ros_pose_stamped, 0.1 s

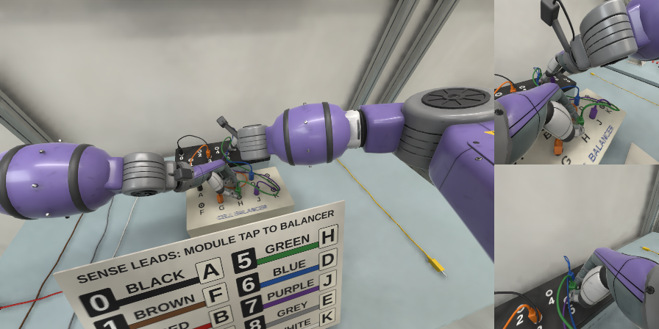R 598 50 140, 32 56 -77, 86 -51 0, 1, tips 15 36 124, 16 59 125, 6 45 63, -10 43 55. L 415 31 134, -17 -61 -77, -96 27 1, 1, tips 15 -37 124, 16 -59 125, 7 -45 62, -10 -43 55. Base. Head 0 46. Camera 147 0 512, 70 0 -72, 0 -100 0
right_pose: {position: {x: 0.5982, y: 0.0496, z: 0.1398}, orientation: {x: -0.816, y: -0.467, z: -0.296, w: 0.171}}
right_gripper: {position: 0.0009}
right_thumb: {thumb_x: 0.0150, thumb_y: 0.0358, thumb_z: 0.1236}
right_index: {index_x: 0.0158, index_y: 0.0585, index_z: 0.1249}
right_middle: {middle_x: 0.0065, middle_y: 0.0448, middle_z: 0.0627}
right_ring: {ring_x: -0.0099, ring_y: 0.0429, ring_z: 0.0554}
left_pose: {position: {x: 0.4149, y: 0.0306, z: 0.1339}, orientation: {x: 0.571, y: -0.747, z: 0.203, w: 0.272}}
left_gripper: {position: 0.0005}
left_thumb: {thumb_x: 0.0152, thumb_y: -0.0367, thumb_z: 0.1239}
left_index: {index_x: 0.0157, index_y: -0.0594, index_z: 0.1247}
left_middle: {middle_x: 0.0068, middle_y: -0.0451, middle_z: 0.0623}
left_ring: {ring_x: -0.0098, ring_y: -0.0432, ring_z: 0.0554}
base: {forward: 0.0000, left: 0.0000, turn_left: 0.000}
head: {pan: 0.001, tilt: 0.799}

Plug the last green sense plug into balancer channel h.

right_pose: {position: {x: 0.6009, y: 0.0586, z: 0.1342}, orientation: {x: -0.816, y: -0.467, z: -0.296, w: 0.171}}
right_gripper: {position: 0.0000}
right_thumb: {thumb_x: 0.0168, thumb_y: 0.0483, thumb_z: 0.1194}
right_index: {index_x: 0.0178, index_y: 0.0463, index_z: 0.1206}
right_middle: {middle_x: 0.0064, middle_y: 0.0450, middle_z: 0.0633}
right_ring: {ring_x: -0.0099, ring_y: 0.0421, ring_z: 0.0562}
left_pose: {position: {x: 0.4146, y: 0.0307, z: 0.1333}, orientation: {x: 0.571, y: -0.747, z: 0.203, w: 0.272}}
left_gripper: {position: 0.0000}
left_thumb: {thumb_x: 0.0165, thumb_y: -0.0490, thumb_z: 0.1198}
left_index: {index_x: 0.0177, index_y: -0.0467, index_z: 0.1200}
left_middle: {middle_x: 0.0067, middle_y: -0.0450, middle_z: 0.0623}
left_ring: {ring_x: -0.0098, ring_y: -0.0432, ring_z: 0.0553}
base: {forward: -0.0001, left: -0.0002, turn_left: 0.000}
